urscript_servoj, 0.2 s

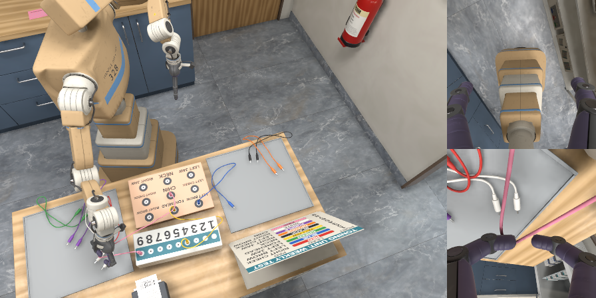R joints -2 39 60 92 -6 -111 -15, 121 -766 93, -24 -38 -89, 74 -67 9, 17, tips 0 -14 127, 0 19 131. L joints 118 -14 -103 78 -76 29 -87, 348 -18 187, 0 0 -100, 0 -100 0, 126, tips 0 75 146, 0 -74 147. Torso joints 530. Base. Camera 520 -963 1310, 3 48 -88, 100 0 3
servoj([-0.0299, 0.6798, 1.0552, 1.6040, -0.1020, -1.9441, -0.2566]) # right
rq_move(220) # right
set_thumb([0.000, -0.014, 0.127]) # right
set_index([0.000, 0.019, 0.131]) # right
servoj([2.0553, -0.2476, -1.7904, 1.3677, -1.3274, 0.5101, -1.5137]) # left
rq_move(0) # left
set_thumb([0.000, 0.075, 0.146]) # left
set_index([0.000, -0.074, 0.147]) # left
set_torso([0.530])
set_base([0.000, 0.000, 0.0000])

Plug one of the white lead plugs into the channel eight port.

servoj([-0.0163, 0.6970, 1.0736, 1.5089, -0.1331, -1.9279, -0.3279]) # right
rq_move(206) # right
set_thumb([0.000, -0.022, 0.131]) # right
set_index([0.000, 0.020, 0.131]) # right
servoj([2.0569, -0.2470, -1.7862, 1.3738, -1.3292, 0.5087, -1.5078]) # left
